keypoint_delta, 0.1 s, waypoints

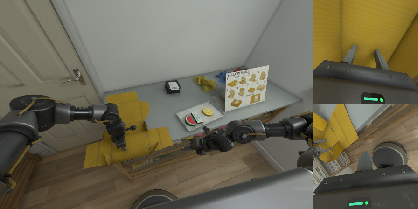R 169 633 258, -55 82 15, 83 55 2, 0. L -205 678 303, 0 100 0, 26 0 -96, 52. Base. Head -11 46. Camera 1513, 0 72 69, 100 0 0

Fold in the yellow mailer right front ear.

R498501500501500499501500499 L499500501501500501500500501 B500500500 E499500
